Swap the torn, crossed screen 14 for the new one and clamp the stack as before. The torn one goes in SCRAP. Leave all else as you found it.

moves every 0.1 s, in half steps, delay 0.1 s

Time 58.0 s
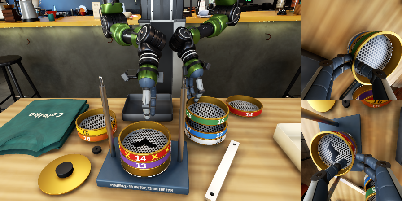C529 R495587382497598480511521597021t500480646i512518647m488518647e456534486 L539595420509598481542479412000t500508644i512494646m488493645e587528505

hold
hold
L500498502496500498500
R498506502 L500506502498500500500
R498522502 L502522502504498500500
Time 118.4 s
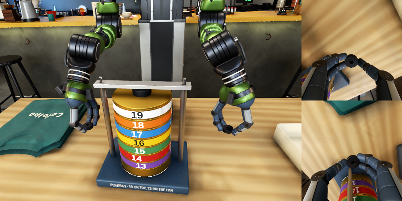C529 R446589377502600502533498594023t500481645i512520646m488521646e452534479 L553589369498600503568504427022t500520645i512481646m488482647e559533466

R514338490 L434344479500544500500
R524340490 L434344483500544502500
R536342487502500502500 L430344485500544502500
R550350481 L424350483500546502500
R572372471 L408368479500550500500
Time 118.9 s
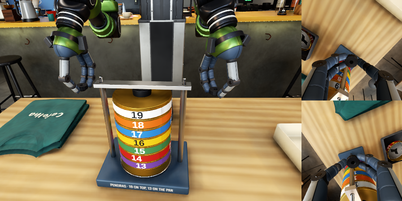C529 R451554374501600502534497594023t500481645i512520646m488521646e453532470 L538555365499600503540504408022t500520645i512481646m488482647e555531457

R587402461502498500500 L396398478500550500500
R579458465 L410452481500540502500
R556502477 L436500489500526502500
R528520492 L468520496
L486512502
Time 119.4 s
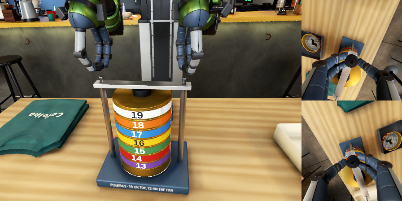C529 R466541366501600504533496594023t500481645i512520646m488521646e458527456 L520541360500600504511504401022t500520645i512481646m488482647e547526445

hold
hold
hold
hold
hold
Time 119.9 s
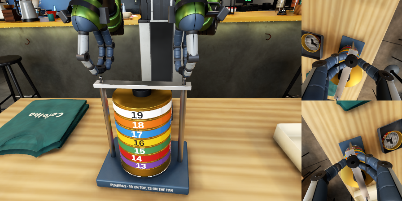C529 R466542366501600503533496594023t500481645i512520646m488521646e459527456 L519542360500600504510504401022t500520645i512481646m488482647e547527446

R500500502 L500500502
R500504500498498504500 L500504502500500502500
R500508500498498506500 L500506502
R500510500 L502508502
R500510500 L502508502
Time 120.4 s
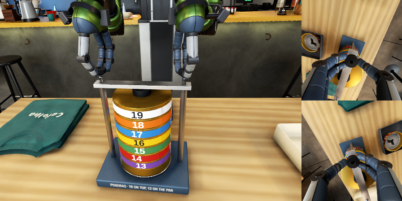C529 R466543366499600503533498595023t500481645i512520646m488521646e459527456 L518543360499600504510504401022t500520645i512481646m488482647e547527446

R500508502 L500508502
R500508502 L500508502
R500508502 L500508502
R500508502 L500508502
R500508502 L500508502
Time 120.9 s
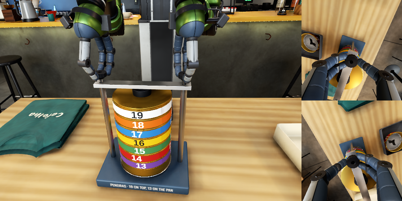C529 R466545366499600503533498595023t500481645i512520646m488521646e459527457 L519545360499600504510504401022t500520645i512481646m488482647e548527447

hold
R500504502 L500504502
Rt500507498i500494498m500494498 Lt500493498i500506498m500507498
Rt500499500i500499500m500499500 Lt500501500i500501500m500501500
Rt500499500i500502500m500501500 Lt500501500i500499500m500499500
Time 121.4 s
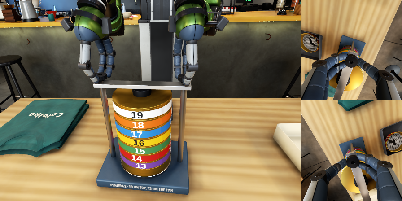C529 R466547366499600503533498595023t500481645i512521646m488522646e459527458 L518546360499600504510504401022t500521645i512481646m488482647e548527447

Rt500498500i500503500m500503500 L502498502t500502500i500497500m500497500
Rt500497500i500504500m500504500 Lt500503500i500496500m500496500
Rt500491500i500508500m500508500 Lt500508500i500491500m500489500
Rt500487500i500511500m500511500 Lt500512500i500487500m500484499
Rm500508500 Lt500509500m500488499
Lm500494499
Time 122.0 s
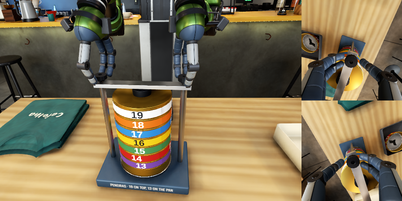C529 R466546366499600503533498595041t500471645i512529647m488530646e459527458 L519546360499600504510504401041t500530645i512472647m488471647e548527447

Lt500502500m500499500
Rt500499500
hold
hold
R502502508490498500500 L498502506488504498500
R502504512480494500500 L498506510476508496500
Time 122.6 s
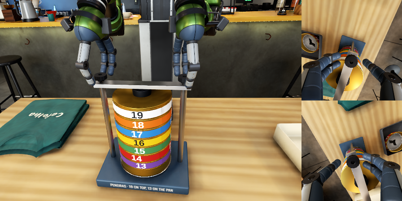C529 R466546366499600502532498595052t500465645i512534647m488534646e459527458 L519546360499600503510503401052t500535645i512466646m488466647e548527447

R504506516472490504500 L498508514470510496500
R504504516468490506500 L498504516468510498500
R506504514468490508500 L498504514468510498500
R504506512468490508500 L500506512468510498500
R504510510470488508500 L498510510468510500500
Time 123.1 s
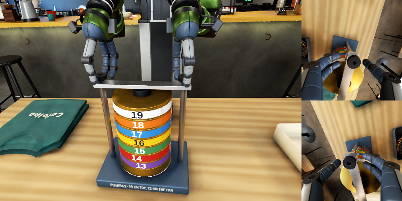C529 R467548368495598481526520595052t500465645i512534647m488534646e457532471 L518548362500598480503480402052t500535645i512466646m488466647e552532459

R502510510470490508500 L498512510470510500500
R498510510480492504500 L494508510478508500500
R490506512 L490506514
R482504524 L482504524
R479502536 L479504536
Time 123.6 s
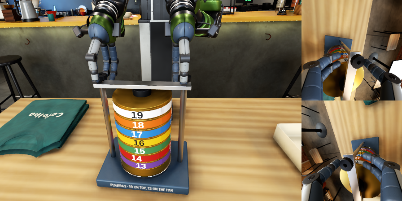C529 R466550369493593465519536592053t500464645i512534647m488534646e455534483 L517550364499593464497464407053t500536645i512466646m488466647e557534471

R485502546 L485500544
R499500550 L499498550t500497500
R517498546t500506500 L517498548t500494500
R535498537 L535498539t500492500
R548496519t500509499 L550498519t500492499
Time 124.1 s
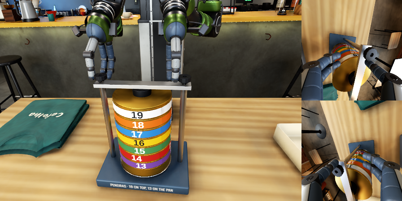C529 R463550378493593465520536591057t500460646i512534647m488534646e453535492 L514550372498593464495464407056t500539646i512466646m488466647e559534476

R556498499 L558502499500496500500t500495499
R550500475 L550504475
R531502462 L531504462t500502501
R503500458500500500500t500497501 L503500456t500504501
R483500460t500494501 L481498462t500506501
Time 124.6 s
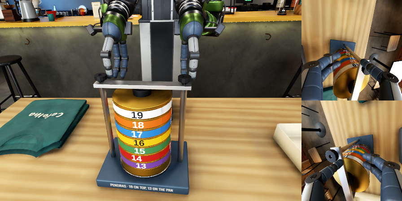C529 R473550376493593465519536592045t500472644i512534647m488534646e454534489 L524550370499593464497464407047t500530645i512466646m488466647e561535479

R466500472t500492502 L464498474t500507501
R454500489t500491502 L452496489t500507501
R446498509t500492501 L450496509t500504500
R452498527t500498500 L456496527
R473498540t500502499 L475496542t500497500
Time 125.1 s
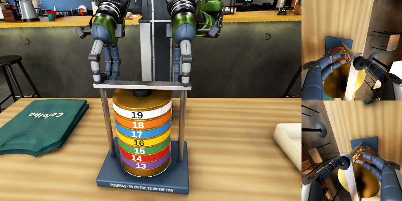C529 R466550371493593465519536592058t500459646i512534647m488534646e454534486 L517550365499593464498464407058t500541646i512466646m488466647e558534473

R495498548t500504499 L495496548t500495500
R517496542t500505499 L517498544t500493499
R533496531t500507499 L535498533t500491499
R546496513t500507499 L548500515t500492499
R552498497t500505500 L556502497t500496499
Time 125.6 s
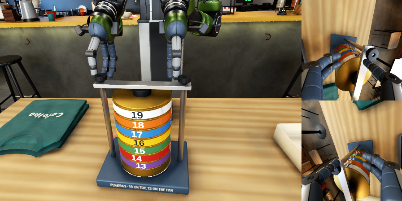C529 R464550380492593465520536591054t500463645i512534647m488534646e452535493 L515550373498593464495464407051t500533645i512466646m488466647e560535478

R550500475 L548504477t500501500
R531502461t500498501 L531502463t500503501
R505502456t500495501 L505502458t500506501
R483502458t500493501 L483500458t500508502
R466500470t500491501 L466498470t500509502
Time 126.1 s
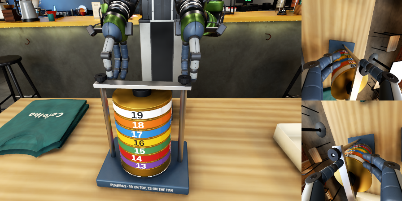C529 R474550374493593465519536591046t500472644i512534647m488534646e455534487 L524550368499593464497464407046t500529644i512466646m488466647e561535478

R454500487t500490501 L452498487t500509501
R446498507t500492501 L450498509
R454498527 L456496527
R475496540 L477496540t500498500
R495496546t500504500 L497496546t500496500
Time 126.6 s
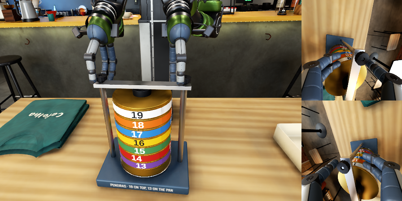C529 R464550373493593465519536591059t500459646i512534647m488534646e454534487 L515550366499593464497464407059t500541646i512466646m488466647e557534473

R517496540t500505500 L517498542t500494500
R533498531t500507500 L535498533t500492499
R546498513t500508499 L548500515t500492499
R554498497t500507499 L556502497t500495499
R554500475 L552504477
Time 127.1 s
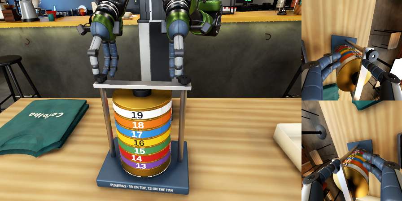C529 R466550380492593465521536591051t500467645i512534647m488534646e452535493 L517549374499593464495464407049t500531645i512466646m488466647e561535479

R535502459 L535504461
R507502454t500496501 L509502456t500505501
R483502458t500493501 L483500458t500507502
R464500472t500492501 L464498472t500508502
R452500489t500492501 L452498489t500508501
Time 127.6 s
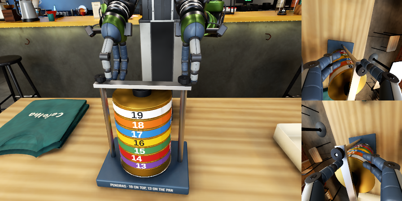C529 R473550372493593465519536591048t500470645i512534647m488534646e455534486 L524550366499593464498464407049t500532645i512466646m488466647e560534476

R448498509t500494501 L450498509
R456498527 L456496527
R475496540t500503500 L477494540t500497500
R495496546t500505499 L495496546t500495500
R517498542t500506499 L517496542t500493500
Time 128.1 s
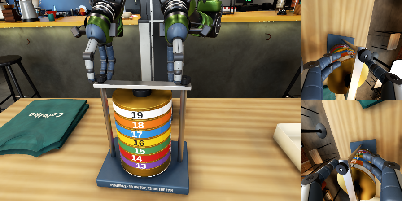C529 R463550375493593465519536591059t500458646i512534647m488534646e453535489 L514550368499593464497464407060t500542646i512466646m488466647e558534474

R533498531t500507499 L535498533t500492499
R546498513t500507499 L548498515t500492499
R552498495t500506499 L556502497t500495499
R550500475 L550504475
R531500459t500498501 L533504461t500503500
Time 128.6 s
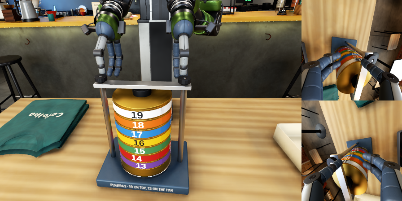C529 R470550380493593465520536591048t500470644i512534647m488534646e453535492 L520550374499593464496464407047t500529645i512466646m488466647e561535480

R509500452t500496501 L509502452t500506501
R491500448t500493502 L491500450t500508501
R486500464t500492501 L486498464t500509501
Rt500492501 Lt500508501
Rt500495500 Lt500504501
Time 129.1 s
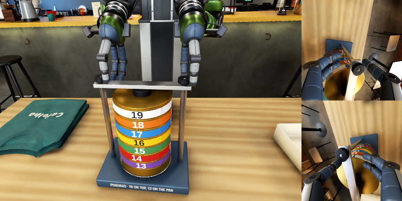C529 R472550370493593465519536591051t500466645i512534647m488534646e455534484 L523550364499593464497464407053t500536645i512466646m488466647e559534474

R500496504t500499500 Lt500499500
Rt500501500
Rt500502500
hold
R500500500 L500500500
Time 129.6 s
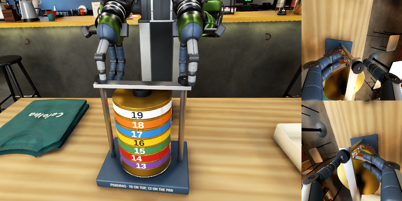C529 R472550370493593465519536591053t500464646i512534647m488534646e455534483 L522550364499593464497464407054t500536645i512466646m488466647e558534474

L500500500
R500500502
hold
hold
R498498502 L498498502
R494498504 L494498504
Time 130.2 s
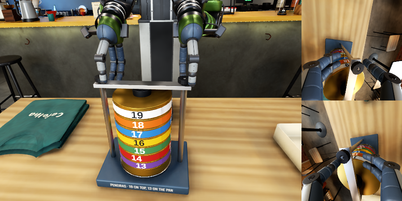C529 R471550370493593465519536591053t500464645i512534647m488534646e455534483 L522550364499593464497464407053t500536645i512466646m488466647e558534474

R490498506 L488498504
R486498506 L486498506
R484498506 L486498506
R482498508 L484498508t500499500
R482500510 L482498508t500498500
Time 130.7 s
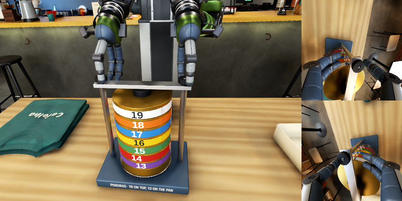C529 R470550370493593465519536591054t500463646i512534647m488534646e455534484 L521550364499593464497464407054t500537645i512466646m488466647e558534473

R482498510t500503500 L482498510t500497500
R482498512 L482498512t500496500
R484498512t500505499 L484498512t500494499
R484498514t500507499 L484498514t500493499
R486498516t500508499 L488498516t500492499
